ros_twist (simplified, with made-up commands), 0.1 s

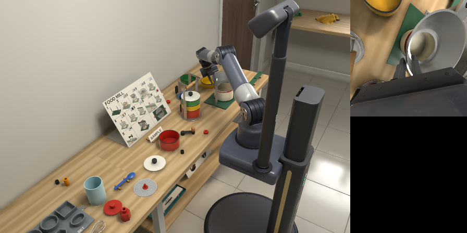R 527 -440 140, -24 -24 -94, -68 -65 34, 18. Base. Camera -359 1170 1182, 49 -64 -59, -82 -57 -5

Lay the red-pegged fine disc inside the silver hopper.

twist: {linear: {x: 0.000, y: 0.000, z: 0.000}, angular: {x: 0.00, y: 0.00, z: 0.00}}
gripper: {position: 0.026}
cmd_vel: {linear: {x: 0.000, y: 0.000}, angular: {z: 0.00}}
